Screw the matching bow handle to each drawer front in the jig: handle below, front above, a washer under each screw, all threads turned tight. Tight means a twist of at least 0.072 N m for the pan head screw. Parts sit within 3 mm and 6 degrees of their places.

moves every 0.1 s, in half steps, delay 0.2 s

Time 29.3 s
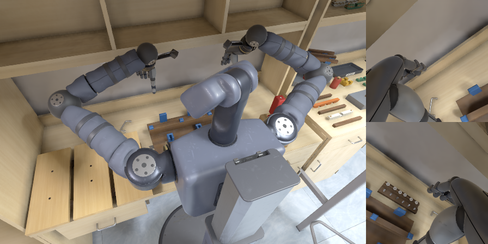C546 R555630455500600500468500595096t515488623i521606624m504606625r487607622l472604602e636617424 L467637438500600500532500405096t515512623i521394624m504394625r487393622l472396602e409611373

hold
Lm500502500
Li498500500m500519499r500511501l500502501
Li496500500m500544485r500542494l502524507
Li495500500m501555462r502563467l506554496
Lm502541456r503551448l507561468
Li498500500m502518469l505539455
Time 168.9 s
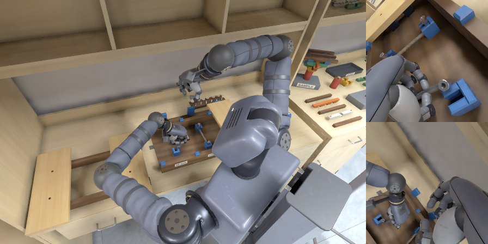C546 R507623397500600500432500574010t518529606i518565608m506543574r490540566l478539559e588591426 L499714414500600500405500470000t517463604i520445609m507455562r490457556l478458550e436666341

L496506499t501498501i499505496
L494504498500498500500t501498500m500500501l500500501
L494504498i500503498m500500502r500501501l501501502
L495504496500498500500i500502499m500500503r500501502
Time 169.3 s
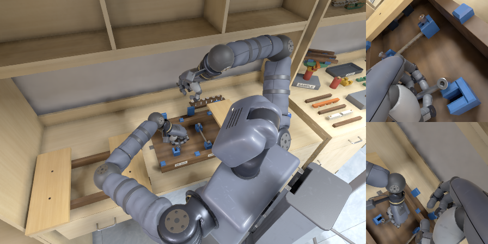C546 R507623397500600500432500574010t518529606i518565608m506543574r490540566l478539559e588591426 L499715414500600500405500469000t517466607i519445607m507455563r490457556l478458551e436667341

L495504496500498500500t501498499m500500503r500501503l501501502
Lm500501503l500501502
L496504499m500501503r500501502l500501502
Lr500501502l500500502
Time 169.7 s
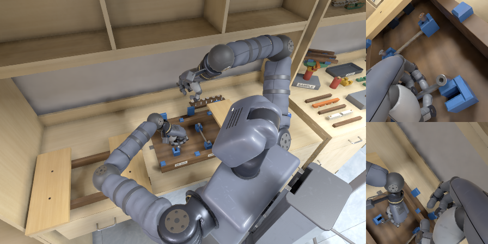C546 R508623397500600500432500574010t518529606i518565608m506543574r490540566l478539559e588591426 L498715413500600500405500468000t517465606i519444607m507456566r490458559l479459553e435667340

Li500502500m500500502
hold
Lt501497499i501503499r500500501l501500501
Lt501494498i501506498m500500499r500499499l501500499
L498500499t501493497i501507497m500500497r500499498l500499498
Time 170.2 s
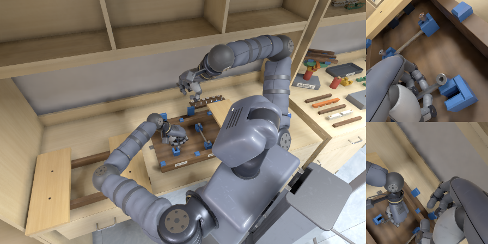C546 R508623397500600500432500574010t518529606i518565608m506543574r490540566l478539559e588591426 L498715413500600500405500468000t518466606i519444607m507457569r490459561l478460555e435667340

L500488500499498504500r500500497
L500474500498498508500m500500497r499499497l500499498
L502462501494500515500m500499497l500499498e505452520
L496460499491500524500r500499498
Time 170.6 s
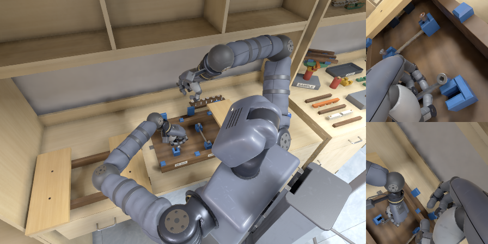C546 R507623397500600500432500574010t518529606i518565608m506543574r490540566l478539559e588591426 L497713413498600500406498467000t518465606i519445608m507456566r490459559l478459553e435666340

L485466496488500534500
L476478491487500538500
L470490489488500534500
L472498490490500526500
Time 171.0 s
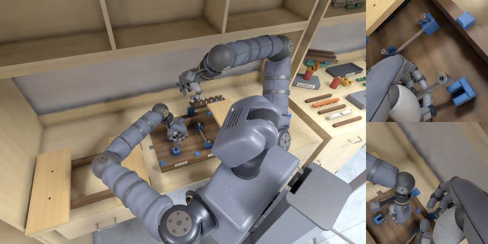C546 R507623397500600500432500574010t518529606i518565608m506543574r490540566l478539559e588591426 L495706412479597492408478468000t518465606i519445608m507456563r490457557l478458552e437655345

L483500493
L494498498499500504500
hold
hold
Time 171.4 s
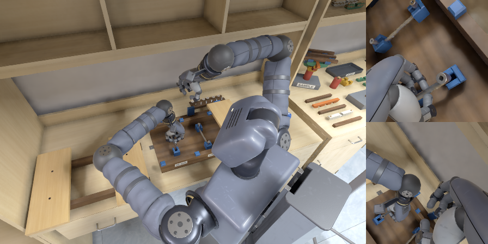C546 R507623397500600500432500574010t518529606i518565608m506543574r490540566l478539559e588591426 L489705410464593487413462470000t518465606i519445608m507456563r490457557l478458552e439649348

L502510499502500494500
L503522497503500488500
L501526498503500488500
L500524500504500493500
L502522501504500493500
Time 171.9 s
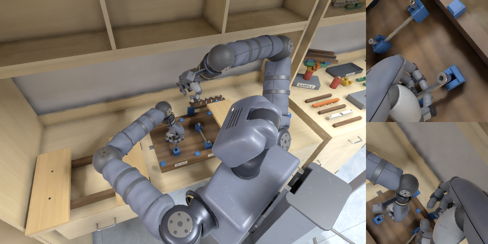C546 R508623397500600500432500574010t518529606i518565608m506543574r490540566l478539559e588591426 L490708410468594488411466469000t518465606i519445608m507456563r490457557l478458552e438651346

L502520499502500494500t501495498i501504498l500500499
L500512500501500496500t500498499i500502499l500500499
Lt500501500i500499500l500500501
Lt500502500i500498500l500500501
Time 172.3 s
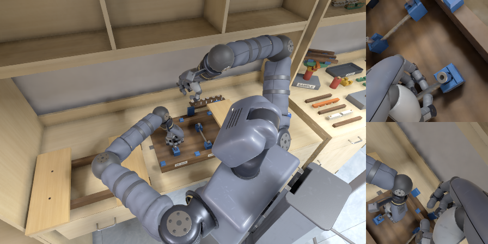C546 R507623397500600500432500574010t518529606i518565608m506543574r490540566l478539559e588591426 L490713410473596490410471469000t518465606i519445608m507456563r490457556l478458551e437656345

Lt500503500i500497500
Lt500504500i500496500
Lt500503500i499494500m500501505r500502505l501502502
Lt500501500m500501507l500501503
